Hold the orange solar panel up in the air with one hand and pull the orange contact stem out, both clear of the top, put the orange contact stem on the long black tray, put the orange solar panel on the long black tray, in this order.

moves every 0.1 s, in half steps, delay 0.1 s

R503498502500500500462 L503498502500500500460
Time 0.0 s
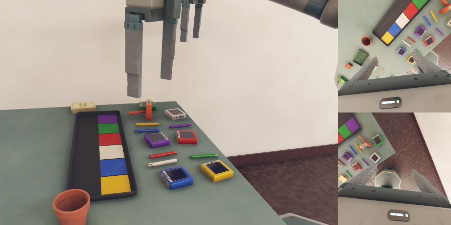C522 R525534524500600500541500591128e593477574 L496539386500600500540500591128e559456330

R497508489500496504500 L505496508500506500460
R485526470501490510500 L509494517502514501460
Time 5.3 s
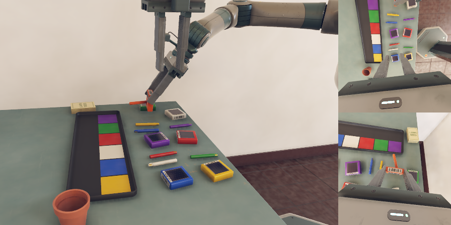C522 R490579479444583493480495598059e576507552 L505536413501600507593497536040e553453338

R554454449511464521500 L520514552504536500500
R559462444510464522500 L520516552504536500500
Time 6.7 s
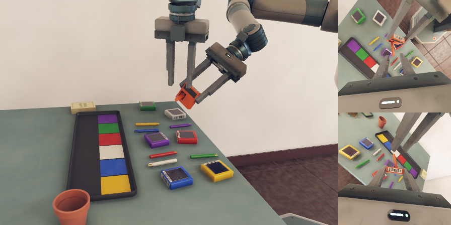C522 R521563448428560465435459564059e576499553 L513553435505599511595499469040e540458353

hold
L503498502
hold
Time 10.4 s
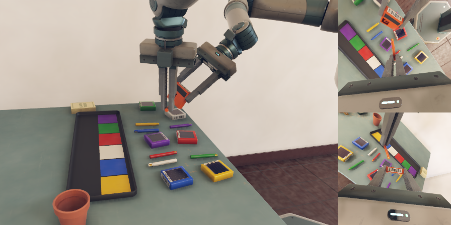C522 R511564451430564468436464568059e576498552 L504565420504599515598499480008e542468343

R388510542490530478500 L433534413505456503500e520546451
R388508542490530478500 L433534413505456503500
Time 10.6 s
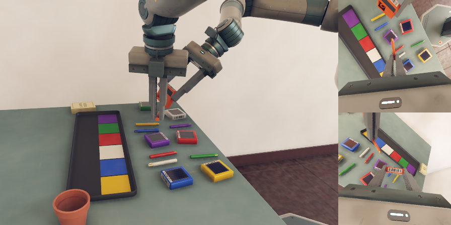C522 R501565454432568472440471575059e576497551 L498569412502599517600500492008e544471338

R388508542490530478500 L433536413505456503500
R386508541490530478500 L433538413507456504500
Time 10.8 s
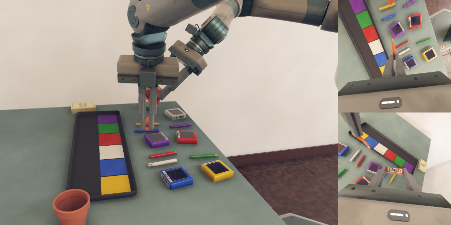C522 R491566458435572476445477581059e575497548 L491572405499598519600500506008e546476333

R387510540491532476500 L434542416507456504500e509524482
R390512539490530478500 L439548419505456503500e503518490
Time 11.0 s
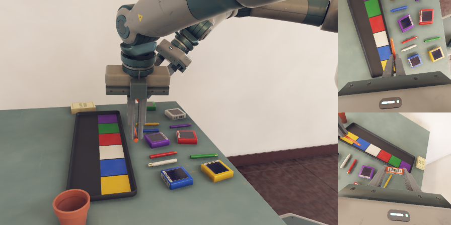C522 R481567462438576479451484586059e573497544 L485576397496598521598500519000e547479330

R399512535492528479500 L444550429505460503500e496516500
R435508526 L465536453503472502500e495514501
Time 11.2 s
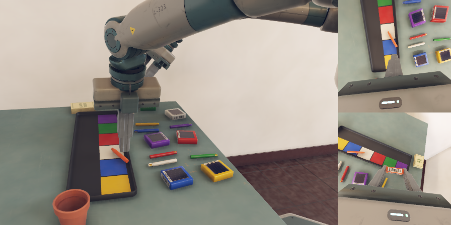C522 R471569465443580483458490590059e571498537 L480580390493597522595500532000e548481329

R471504513499510495500 Le493512503
L499500495499496502500
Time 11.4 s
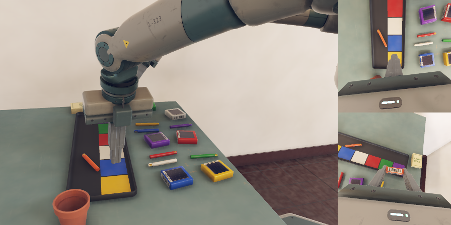C522 R465570467445582484463493593059e569501531 L476584386491597523592500539000e548482328

hold
L503496502
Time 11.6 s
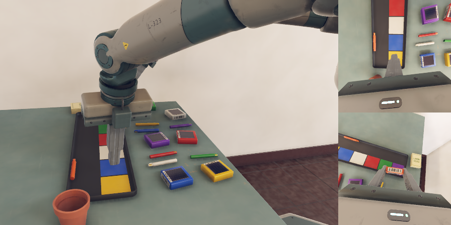C522 R465570467445582485464493593059e569501530 L476584386490597522592500540000e548482328

hold
L502498501500500500540
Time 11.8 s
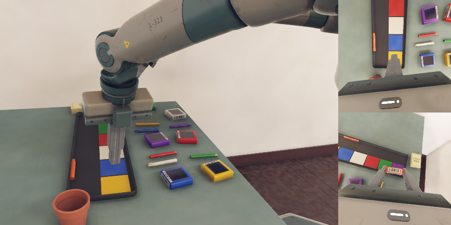C522 R465570467445582485464493593059e569501530 L476584386490597522592500540000e548482328

L503496499500500500540
L504496500500500500540
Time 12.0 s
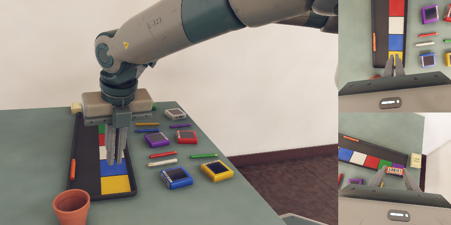C522 R465570467445582485464493593059e569501529 L476584386490597522592500540022e548482328

L504496500500500500540
R503496502 L503496502500500500540
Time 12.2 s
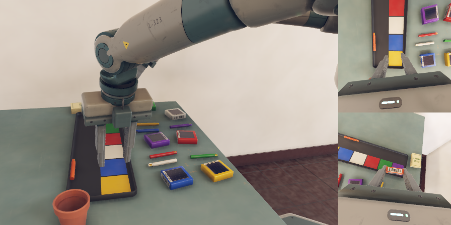C522 R465570467445582485464493593059e569501529 L476584386490597522592500540061e548482328

L502496501500500500524
hold
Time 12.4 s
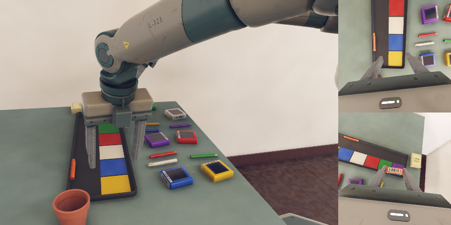C522 R465570467445582485464493593059e569501529 L476584386490597522592500540099e548482328

hold
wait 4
R503496502e499510495 Le499508502
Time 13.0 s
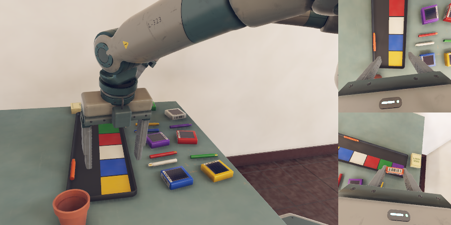C522 R465570467445582485464493593059e569501529 L476584386490597522592500540100e548482328

Re499512495 Le502516501
Re499516495 L504496500e503522499
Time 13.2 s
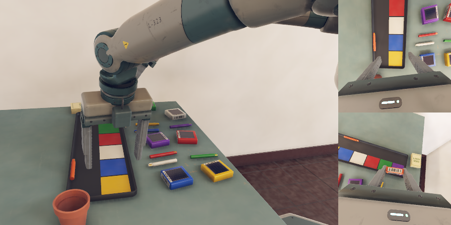C522 R465570467445582485464493593059e569501529 L476584386490597522592500540100e548483328

R504494500e499518495 L503494502e505524499
Re500522493 Le505528499
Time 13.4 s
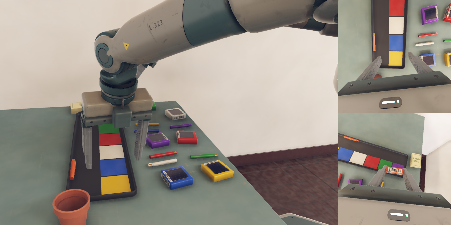C522 R465570467445582485464493593059e569502530 L476584386490597522592500540100e549484328

Re500524493 Le505532499
Re500526493 Le505534499
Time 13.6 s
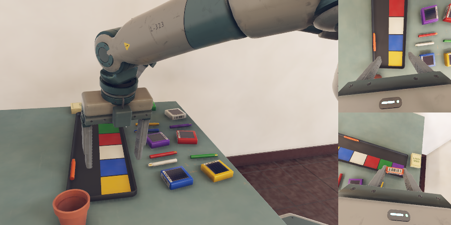C522 R465570467445582485464493593059e569504530 L476584386490597522592500540100e550487327

Re500526493 Le504534500
Re501528491 Le504534500
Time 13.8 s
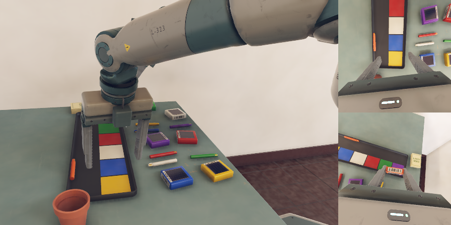C522 R465569467445582485464493593059e569505530 L476584386490597522592500540100e551490327

Re501528491 Le504534500
R502496501e501526491 Le503534502
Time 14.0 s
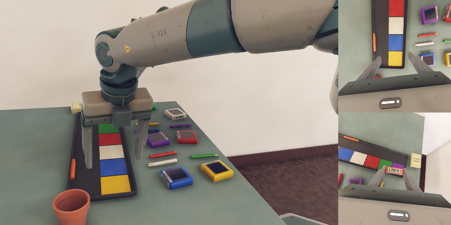C522 R465569467445582485464493593059e570507530 L476584386490597522592500540100e551493326

Re501528491 Le503532502
Re502526489 L503498499e502532504
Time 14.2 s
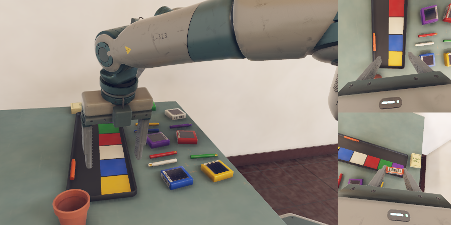C522 R465569467445582485464493593059e570509530 L476583386490597522592500540100e552496326

Re502528489 Le502532504
R504498500e502526489 Le501530505
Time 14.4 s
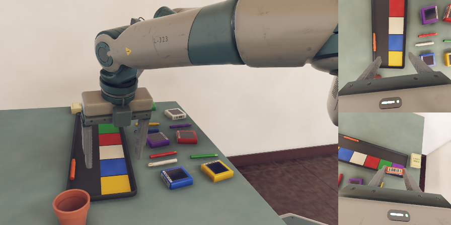C522 R465569467445582485464493593059e570511529 L476584386490597522592500540100e553498326

Re501522491 L503498502
R503498502e501516491 Le497516505
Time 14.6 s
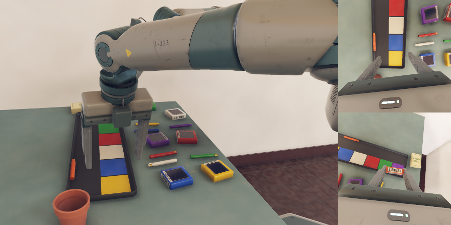C522 R465570467445582485464493593059e570513529 L476584386490597522592500540100e554501325

hold
hold
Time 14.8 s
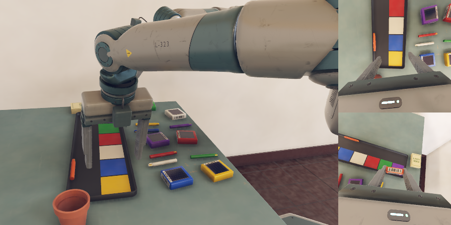C522 R465569467445582485464493593059e571514529 L476583386490597522592500540100e554502326

hold
L493500503498486499500
